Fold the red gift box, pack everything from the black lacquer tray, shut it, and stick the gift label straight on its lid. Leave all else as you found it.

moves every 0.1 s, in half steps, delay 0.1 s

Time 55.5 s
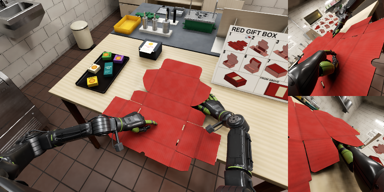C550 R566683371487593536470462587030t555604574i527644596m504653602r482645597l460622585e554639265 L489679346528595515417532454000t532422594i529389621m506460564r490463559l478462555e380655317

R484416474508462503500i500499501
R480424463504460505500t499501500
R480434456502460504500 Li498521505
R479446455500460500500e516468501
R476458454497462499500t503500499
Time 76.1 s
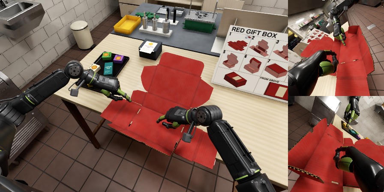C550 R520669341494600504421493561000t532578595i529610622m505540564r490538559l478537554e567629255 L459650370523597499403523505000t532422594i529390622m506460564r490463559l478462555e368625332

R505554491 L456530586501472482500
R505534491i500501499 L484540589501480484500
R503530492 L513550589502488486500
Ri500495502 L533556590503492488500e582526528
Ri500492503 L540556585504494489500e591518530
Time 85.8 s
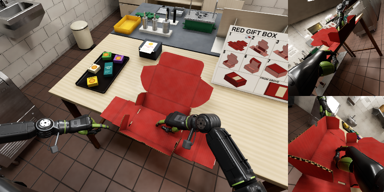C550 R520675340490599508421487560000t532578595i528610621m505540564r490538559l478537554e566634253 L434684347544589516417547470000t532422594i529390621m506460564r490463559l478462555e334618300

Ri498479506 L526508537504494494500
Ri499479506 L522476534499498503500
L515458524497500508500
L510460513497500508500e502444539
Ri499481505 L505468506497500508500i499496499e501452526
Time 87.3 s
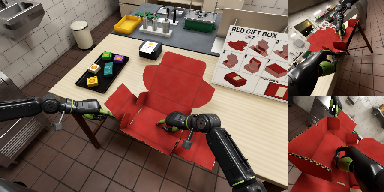C550 R520675341490599508422487561000t532578595i528610621m505540564r490538559l478537554e566634253 L443664354526596506405526481000t532422594i529392622m506460564r490463559l478462555e342606315

L542452500497528517500
L498480505498514505500
Ri501480505 L452496507499502498500i500497499
L437478479500504500500i501497499
L454454453500510504500
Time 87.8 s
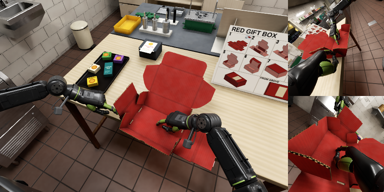C550 R520675341489599508422487561000t532578595i529611621m505540564r490538559l478537554e566634253 L444656355516599500401516498000t532422594i527386619m506460564r490463559l478462555e346606321

L480464463500508504500i502503502
Li501506502
L504498498i501506502
Ri502479505
R501522488 L511496504500502500500
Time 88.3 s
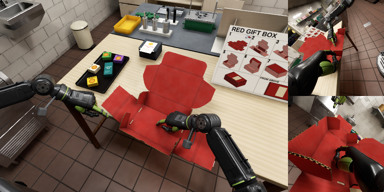C550 R520675341490599508422487561000t532578595i528610621m505540564r490538559l478537554e566634253 L438650348514599500401514503000t532422594i528390621m506460564r490463559l478462555e342603315

R493508494490502489500 L545492521499510503500
R486488502491506491500 L581488537500518504500
R490456502494504492500 L599486542502522504500e596510583
R501428497497502495500i499485502e514460511 L602486539502520504500
R517412485505502502500i499508499 L599496522502518504500
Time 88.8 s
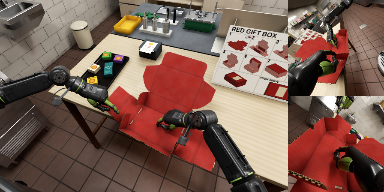C550 R518671342493600505424491564000t532578595i530592626m505540564r490538559l478537554e566632255 L452648355512599498402512514000t532422594i529390621m506460564r490463559l478462555e356606329

R530420470511504510500i501513497 L599508505502516504500
R548432456517508518500i499519496 L601518495504514503500
R560446448522508523500i499511497 L601524490504514503500
R569458455524510524500i499507498 L599530489502514504500e600508524
R573470466524510524500 L586536491502512504500e591512515
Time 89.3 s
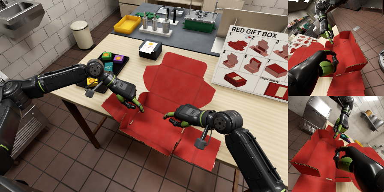C550 R527652334482597518429475566000t532578595i529607622m505540564r490538559l478537554e574626240 L479651358508600497405508529000t532422594i529390621m506460564r490463559l478462555e383609342

R575484481524510524500i500502499 L555552494503506501500e559526503
R575496491524512524500 L522570496e527536496
R575502496524514522500 L502582499e510540493
R575502496525514521500 L495582498
R577502495525514521500 L490568498
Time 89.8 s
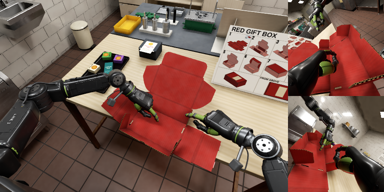C550 R547648330465584541445446563000t532578595i529610621m505540564r490538559l478537554e576630223 L493667356506600497406507534000t532422594i529390621m506460564r490463559l478462555e397615343

R571504496523514520500 L489550501
R539502499514508511500 L495532509
R512502503e498504501 L506524517i499502501
L511520524
L511516524i496505503
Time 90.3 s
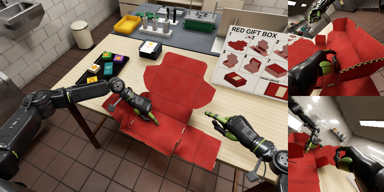C550 R560647330459570558459429557000t532578595i529610621m505540564r490538559l478537554e572637220 L492675358510599496407511535000t532422594i533383618m506460564r490463559l478462555e398622342

L503516512i495508505
L496518500506498508500i494510506
Li493512506
Li493513506
Li492515507
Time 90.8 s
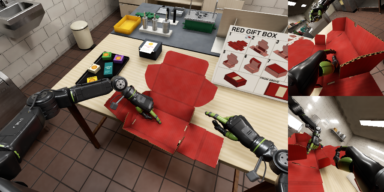C550 R560647330459571557459429557000t532578595i529610621m505540564r490538559l478537554e573636219 L494676360511599496407512535000t532422594i533380617m506460564r490463559l478462555e401622342

Li492516507
Li492517507
Li492519507
Li493520507
R501498502 Li493521507
Li493520507
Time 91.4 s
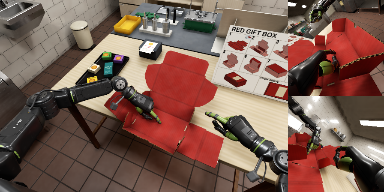C550 R561647330459571557459429557000t532578595i529610621m505540564r490538559l478537554e573636219 L495675360511599496407512536000t532422594i530383618m506460564r490463559l478462555e401622341

Li493521507
Li493522507
Li493523507
Rt500498503m500500501
Rt499482517i498499502m500498514r500500501l500501501 Li493524507
Rt493452531i496497503m500513543r500500502l501501501 Li493525507
Rt488426527i495495503m500547557r500501505l501501503 Li493526507
Rt487432514m501559545 Li493527507
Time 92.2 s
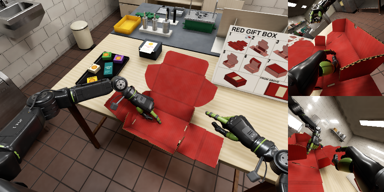C550 R561647330459571558459429557000t531562611i527610623m505538581r490538559l478538555e573636220 L495675359512599495407512536000t532422594i529385619m506460564r490463559l478462555e401622342

Rt488451499m501549520l500501504
Rt493476495m501526502l500501503 Li493528507
Rm501514500r500501501 Li493528507
Rr500501501 Li493529507
Rr500501501 Li493530507
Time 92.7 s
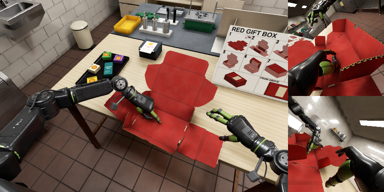C550 R561647330459571558459429557096t516490623i524606624m506602625r490539564l478539559e573636220 L495675359512599495407513536000t532422594i529386619m506460564r490463559l478462555e401622341

Rr500501501 Li493531507
Rr500501502 Li493531507
Li493532507
Rr500500501
Li493532506
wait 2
Li493532506
hold
Li494532505
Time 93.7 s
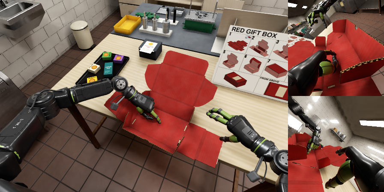C550 R561647330459571558459429557096t515488623i524606624m507606626r490540566l478539559e573636220 L495675359512599495407513535000t532422594i528389621m506460564r490463559l478462555e401622341

hold
Li494533505
hold
hold
hold
Li495532505
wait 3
Li495531505
hold
R497498503494504507500t500518502i500488501m500488500
R494494505487508519500
R492492506480510527500t500516501i500488500m500489499
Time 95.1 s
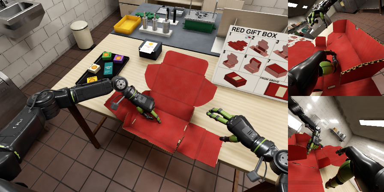C550 R561647330458571557461429559096t515491623i524603625m507604626r490540566l478539559e573636219 L496674359512599495407513535000t532422594i529390621m506460564r490463559l478462555e401622342

R493490508478510528500t500504500i500490500m500489500
R493490508478512528500t499503500i500495500m500495500
R491490509479512530500i500495500m500495500
R490492507479512530500t500503500i500501500m500500499
R492492506479512530500t501510499i500497500m500496499r500500498l501500499
